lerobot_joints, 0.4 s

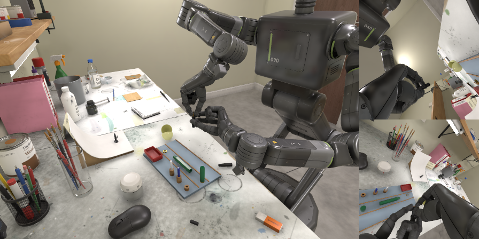R joints 112 6 -108 88 80 -99 125, 509 -27 188, -5 -3 -100, 67 -74 -1, 0, tips 15 39 124, 16 54 126, 6 44 70, -10 41 62, -21 39 56. L joints 42 23 -39 81 -51 66 11, 504 -24 158, 50 -87 2, 87 50 -7, 6, tips 14 -36 124, 24 -56 126, 6 -58 126, -11 -43 56, -22 -42 51. Torso joints 247. Base. Camera 898 478 511, -48 -73 -48, -82 57 -4
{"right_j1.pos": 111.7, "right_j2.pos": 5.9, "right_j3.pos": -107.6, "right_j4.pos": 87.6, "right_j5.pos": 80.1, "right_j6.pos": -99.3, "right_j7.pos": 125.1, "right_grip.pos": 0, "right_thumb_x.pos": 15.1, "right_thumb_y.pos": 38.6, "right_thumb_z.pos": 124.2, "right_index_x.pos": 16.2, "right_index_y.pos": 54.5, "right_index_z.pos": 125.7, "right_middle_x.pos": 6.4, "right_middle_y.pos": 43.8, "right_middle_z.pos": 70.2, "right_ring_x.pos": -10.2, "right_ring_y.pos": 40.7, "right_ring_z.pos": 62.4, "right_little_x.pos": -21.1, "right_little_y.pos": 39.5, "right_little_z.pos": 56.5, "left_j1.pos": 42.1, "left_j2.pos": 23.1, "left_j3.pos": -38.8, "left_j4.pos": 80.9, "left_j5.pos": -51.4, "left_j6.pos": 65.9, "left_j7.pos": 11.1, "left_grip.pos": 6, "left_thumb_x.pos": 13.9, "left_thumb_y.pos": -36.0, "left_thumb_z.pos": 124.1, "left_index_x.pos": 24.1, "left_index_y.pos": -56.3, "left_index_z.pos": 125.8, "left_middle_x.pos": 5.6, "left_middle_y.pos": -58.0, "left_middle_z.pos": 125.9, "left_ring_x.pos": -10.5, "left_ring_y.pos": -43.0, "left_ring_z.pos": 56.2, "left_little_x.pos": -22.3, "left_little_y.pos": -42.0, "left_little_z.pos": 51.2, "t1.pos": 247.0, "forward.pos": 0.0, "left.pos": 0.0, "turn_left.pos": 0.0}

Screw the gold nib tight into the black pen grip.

{"right_j1.pos": 111.8, "right_j2.pos": 5.9, "right_j3.pos": -107.5, "right_j4.pos": 87.6, "right_j5.pos": 80.2, "right_j6.pos": -99.4, "right_j7.pos": 125.1, "right_grip.pos": 0, "right_thumb_x.pos": 14.8, "right_thumb_y.pos": 34.6, "right_thumb_z.pos": 124.2, "right_index_x.pos": 16.1, "right_index_y.pos": 58.1, "right_index_z.pos": 126.0, "right_middle_x.pos": 6.4, "right_middle_y.pos": 43.8, "right_middle_z.pos": 70.5, "right_ring_x.pos": -10.2, "right_ring_y.pos": 40.6, "right_ring_z.pos": 63.4, "right_little_x.pos": -20.6, "right_little_y.pos": 39.4, "right_little_z.pos": 56.3, "left_j1.pos": 42.1, "left_j2.pos": 23.1, "left_j3.pos": -38.8, "left_j4.pos": 80.9, "left_j5.pos": -51.4, "left_j6.pos": 65.9, "left_j7.pos": 11.1, "left_grip.pos": 0, "left_thumb_x.pos": 16.6, "left_thumb_y.pos": -49.0, "left_thumb_z.pos": 120.1, "left_index_x.pos": 22.1, "left_index_y.pos": -48.8, "left_index_z.pos": 122.4, "left_middle_x.pos": 5.2, "left_middle_y.pos": -49.8, "left_middle_z.pos": 122.3, "left_ring_x.pos": -10.7, "left_ring_y.pos": -43.1, "left_ring_z.pos": 55.9, "left_little_x.pos": -21.9, "left_little_y.pos": -42.0, "left_little_z.pos": 51.2, "t1.pos": 247.1, "forward.pos": 0.0, "left.pos": 0.1, "turn_left.pos": 0.0}
